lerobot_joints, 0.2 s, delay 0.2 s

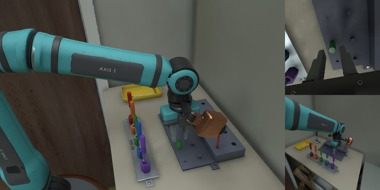R joints 7 -9 116 0 72 84, 552 -58 66, 0 0 -100, 100 -1 0, 28. Camera 363 -569 597, 13 82 -56, 97 -21 -8
{"j1.pos": 6.7, "j2.pos": -8.5, "j3.pos": 116.3, "j4.pos": -0.1, "j5.pos": 72.3, "j6.pos": 83.7, "grip.pos": 25}

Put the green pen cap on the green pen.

{"j1.pos": 6.6, "j2.pos": -7.8, "j3.pos": 118.8, "j4.pos": -0.1, "j5.pos": 69.0, "j6.pos": 83.8, "grip.pos": 25}
